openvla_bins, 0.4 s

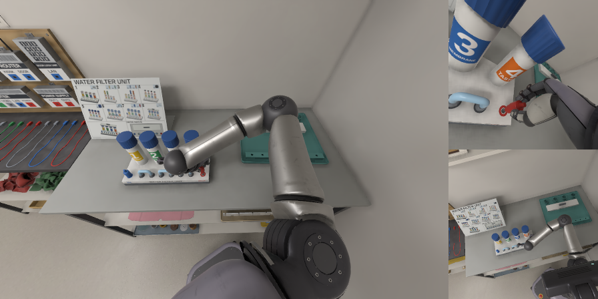R -94 72 608, 1 62 79, 48 -69 54, 15, tips 12 24 104, 19 51 105, 5 53 105, -8 36 47. Base. Head -31 52. Camera 614, 0 -62 -78

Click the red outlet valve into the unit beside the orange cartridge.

128 133 134 128 128 128 1 128 128 128 128 128 128 128 128 128 128 128 128 128 128 128 128 128
